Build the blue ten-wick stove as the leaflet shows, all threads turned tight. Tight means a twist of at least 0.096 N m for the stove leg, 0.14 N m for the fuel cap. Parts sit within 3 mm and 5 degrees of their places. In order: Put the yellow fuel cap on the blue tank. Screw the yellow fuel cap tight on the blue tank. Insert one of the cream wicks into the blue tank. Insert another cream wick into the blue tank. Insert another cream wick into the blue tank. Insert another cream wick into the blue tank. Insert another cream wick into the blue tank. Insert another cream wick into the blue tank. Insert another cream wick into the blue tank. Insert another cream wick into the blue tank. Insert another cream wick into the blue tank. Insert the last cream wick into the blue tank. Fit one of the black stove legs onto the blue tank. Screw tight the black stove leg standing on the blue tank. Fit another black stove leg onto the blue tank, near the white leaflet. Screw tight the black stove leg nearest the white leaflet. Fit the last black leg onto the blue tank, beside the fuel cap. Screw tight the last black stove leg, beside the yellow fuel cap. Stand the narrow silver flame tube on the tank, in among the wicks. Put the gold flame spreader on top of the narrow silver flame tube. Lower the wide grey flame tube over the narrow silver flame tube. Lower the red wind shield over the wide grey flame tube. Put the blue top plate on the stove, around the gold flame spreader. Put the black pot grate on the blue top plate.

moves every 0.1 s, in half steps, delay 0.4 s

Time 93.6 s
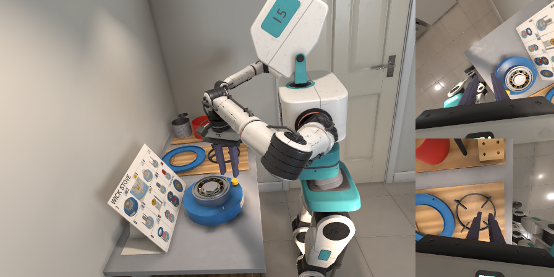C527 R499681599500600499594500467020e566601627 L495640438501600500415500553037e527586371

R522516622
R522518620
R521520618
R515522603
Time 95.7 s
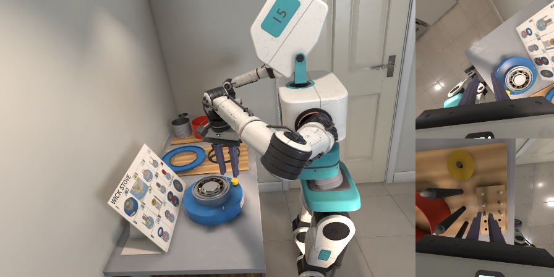C527 R510699661500600500594500467020e575611629 L495639438501600500415500553037e527586372

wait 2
R500482500
R500460500
R498430494
R496410482
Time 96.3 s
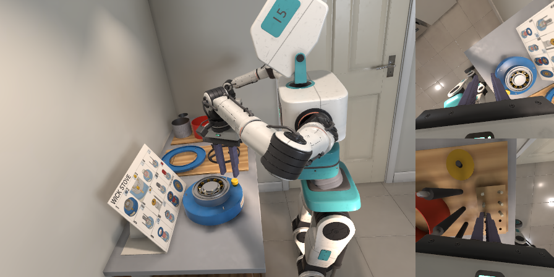C527 R510699661500600500594500467007e575611629 L495639438501600500415500553037e527586372

R485414454
R475434422
R466454397
R461466384e482480496
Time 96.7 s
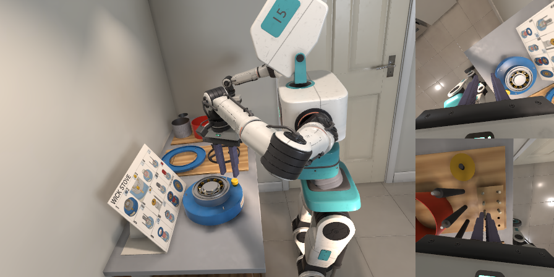C527 R510691660500600500594500467007e577610630 L495639438501600500415500553037e527586372

R461476378
R461480378
R460486376
R460488376
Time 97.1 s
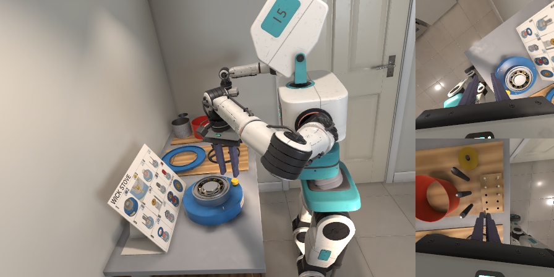C527 R505675645500600501594500467007e579607630 L495639438501600500415500553037e527586372

R459490374e440472482
R459490374e433470476
R460492376e429472469
R460494376e424476462
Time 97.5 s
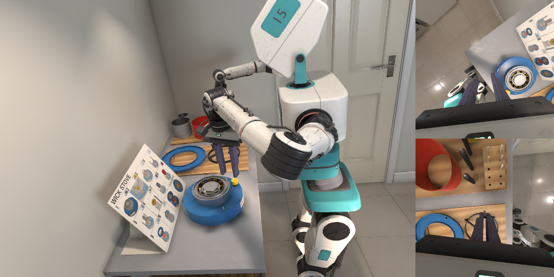C527 R497671618500600501594500467007e571603628 L495639438501600500415500553037e527586372

R460492376e421478455
R460492376e420478447
R460494376e421480438
R460494376e423484431
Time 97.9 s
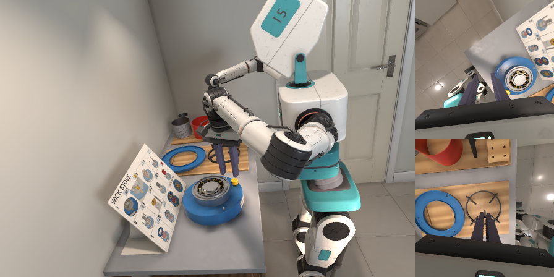C527 R488669591500600501594500467007e556597622 L495640438501600500415500553037e527586372

R460496376e426488423
R462496375e429490413
R460496376e436496409
R460498376e442500402
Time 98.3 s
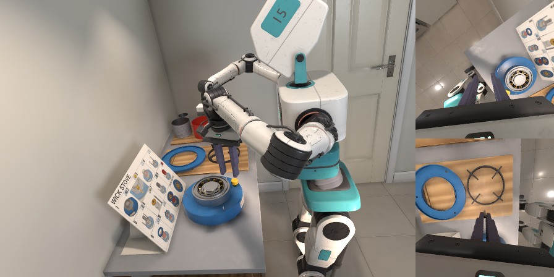C527 R480667564501600501594500466007e538591610 L495639438500600500415500553037e527586372

R460500376e448504396
R460498376
R460500376
R461506380
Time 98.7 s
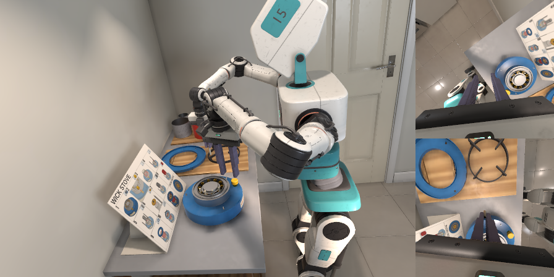C527 R472666536501600501594499466007e522589590 L495640438501600500415500553037e527586372

R465514396
R472522419
R483530455
R491530486499500503500
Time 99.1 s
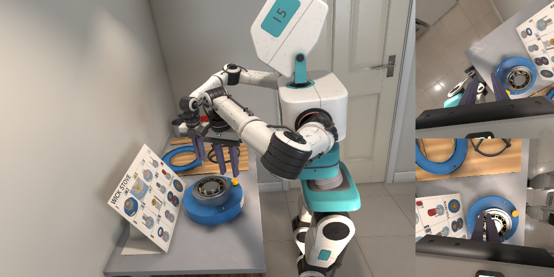C527 R462666506501600501594499466007e510593558 L495639438501600500415500553037e527586372

R494520502
hold
hold
hold
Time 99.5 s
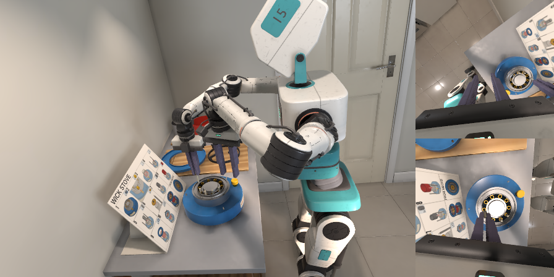C527 R458672491501600501594499467007e509599544 L495640438501600500415500553037e527586372

hold
R500512500
R502528499
R502546499
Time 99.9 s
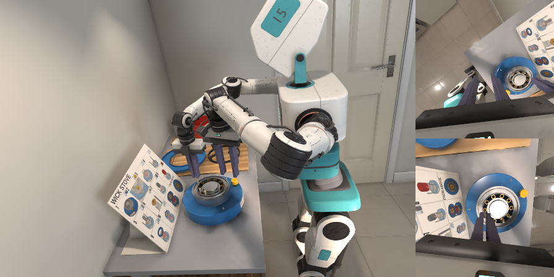C527 R458673491500600500594500466007e509599545 L495639438501600500415500553037e527586372

R500552500
R500546500
R500532500500500500513
R500518500
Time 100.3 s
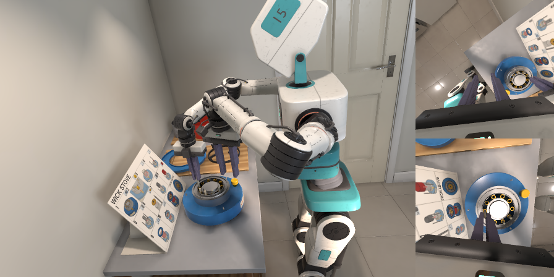C527 R458677491500600500594500466007e509601545 L495639438501600500415500553037e527586371

R498508501
hold
R500500500
hold
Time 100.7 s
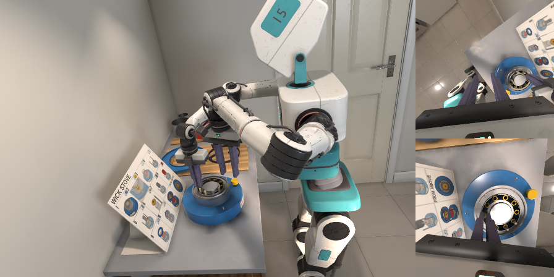C527 R458686491501600500594499466007e508606545 L495639438501600500415500553037e527586371

hold
hold
hold
hold
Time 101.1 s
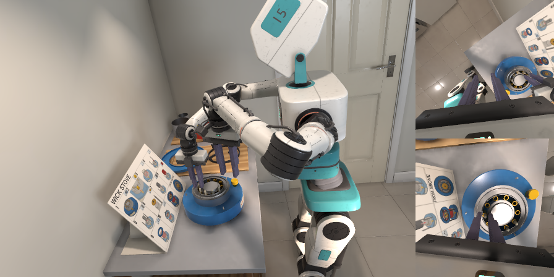C527 R458687491500600500594500467020e508606545 L495639438501600500415500553037e527586371

hold
hold
hold
R500484500
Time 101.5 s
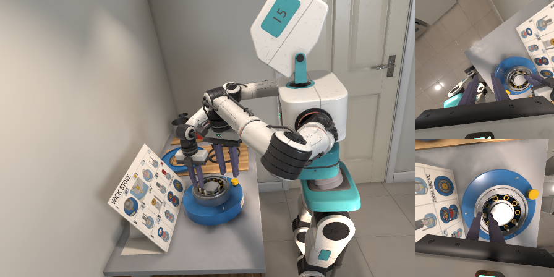C527 R458687491500600500594500466020e508606545 L495639438501600500415500553037e527586371

R502466506
R511454528
R524452557
R535462587e513454604
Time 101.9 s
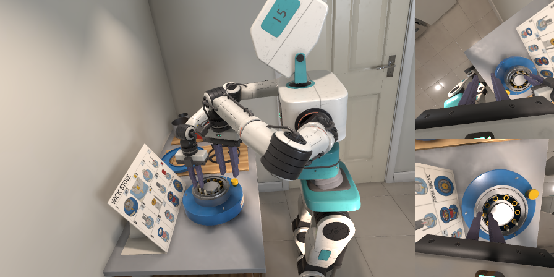C527 R458686491501600500594500466020e508606545 L495639438501600500415500553037e527586371

R542474606e522460616
R545484615e534466620
R546490617e542478617
R548496617e548490610
